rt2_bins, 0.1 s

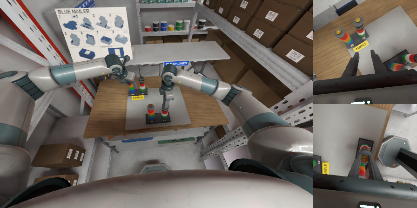R 545 -107 210, 0 0 -100, -100 -9 0, 24. L 690 114 272, 39 -17 -91, -39 -92 0, 40. Base. Head -5 54. Camera 130 -6 797, 58 -5 -81, -9 -100 0

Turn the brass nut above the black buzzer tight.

0 128 128 128 128 128 128 177 128 128 128 128 128 128 175 128 128 128 128 128
